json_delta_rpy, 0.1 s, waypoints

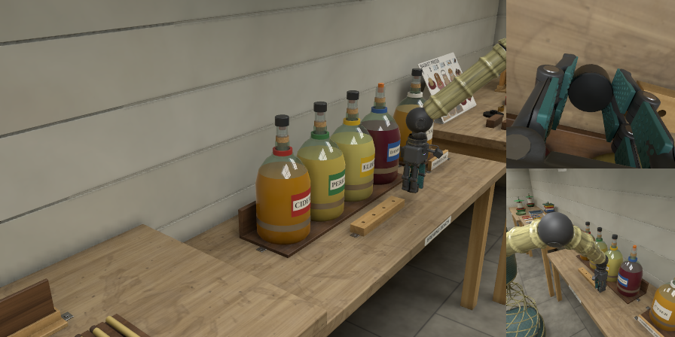R 690 -398 62, 1 1 -100, -8 100 1, 38. Base. Camera -132 1107 770, 69 -63 -36, -68 -73 -3

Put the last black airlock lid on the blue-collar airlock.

{"arm": {"position": {"x": 10.0, "y": -3.2, "z": 53.5}, "rotation": {"roll": -0.3, "pitch": -0.2, "yaw": 0.0}, "grip": 0.26}, "base": {"forward": 0.1, "left": 0.0, "turn_left": 0.0}}
